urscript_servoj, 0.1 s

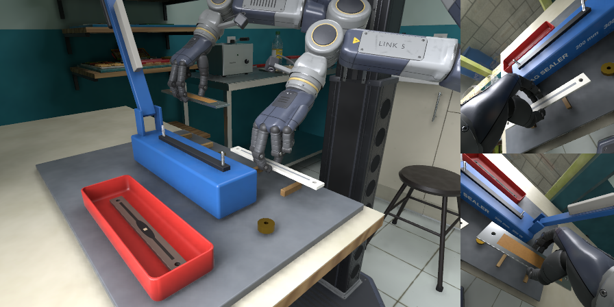R joints -82 58 112 132 -22 -76 -60, 374 -184 145, 0 -2 -100, 100 5 0, 37, tips 15 21 125, 24 73 126, 6 73 125, -10 43 56, -22 42 51. L joints 67 32 -119 116 -4 -80 62, 382 98 56, 0 0 -100, -100 -1 0, 17, tips 15 -32 124, 24 -64 125, 6 -64 125, -10 -41 60, -21 -40 54. Torso joints 715. Base. Camera 773 451 286, -59 -72 -38, -77 64 -1
servoj([-1.4256, 1.0162, 1.9529, 2.3080, -0.3756, -1.3248, -1.0387]) # right
rq_move(157) # right
set_thumb([0.015, 0.021, 0.125]) # right
set_index([0.024, 0.073, 0.126]) # right
set_middle([0.006, 0.073, 0.125]) # right
set_ring([-0.010, 0.043, 0.056]) # right
set_little([-0.022, 0.042, 0.051]) # right
servoj([1.1671, 0.5663, -2.0798, 2.0183, -0.0752, -1.3888, 1.0851]) # left
rq_move(210) # left
set_thumb([0.015, -0.032, 0.124]) # left
set_index([0.024, -0.064, 0.125]) # left
set_middle([0.006, -0.064, 0.125]) # left
set_ring([-0.010, -0.041, 0.060]) # left
set_little([-0.021, -0.040, 0.054]) # left
set_torso([0.715])
set_base([0.000, 0.000, 0.0000])

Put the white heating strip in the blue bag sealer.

servoj([-1.4247, 1.0159, 1.9523, 2.3080, -0.3756, -1.3255, -1.0388]) # right
rq_move(197) # right
set_thumb([0.017, 0.038, 0.121]) # right
set_index([0.023, 0.064, 0.123]) # right
set_middle([0.006, 0.064, 0.122]) # right
set_ring([-0.010, 0.044, 0.056]) # right
set_little([-0.021, 0.041, 0.051]) # right
servoj([1.0742, 0.5396, -1.9153, 2.0854, -0.0261, -1.5024, 0.9944]) # left
rq_move(249) # left
set_thumb([0.017, -0.047, 0.119]) # left
set_index([0.023, -0.055, 0.123]) # left
set_middle([0.006, -0.057, 0.122]) # left
set_ring([-0.010, -0.041, 0.058]) # left
set_little([-0.021, -0.040, 0.053]) # left
